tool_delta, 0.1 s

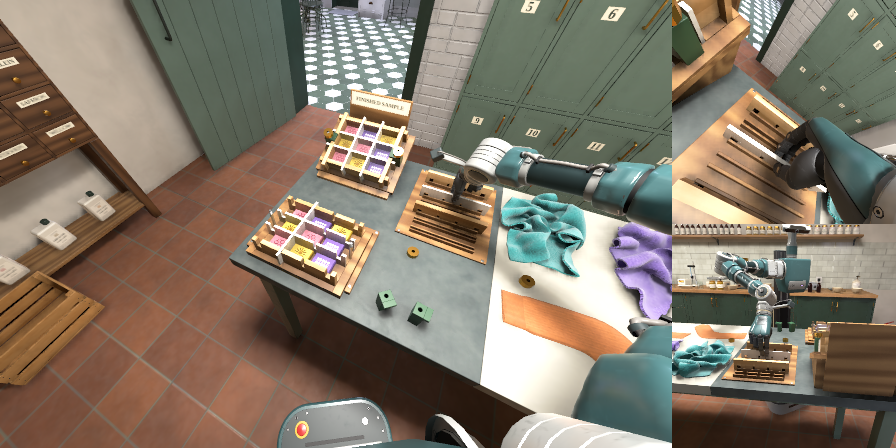R 346 511 515, 1 100 -1, 45 1 89, 1, tips 16 37 124, 24 54 125, 7 54 126, -9 40 62, -20 37 57. Base. Camera 556, 0 78 63, 100 0 0

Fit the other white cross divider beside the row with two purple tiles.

R500500489500500500499t502515495i499493498m498493497r500500500l500500499 B500500500
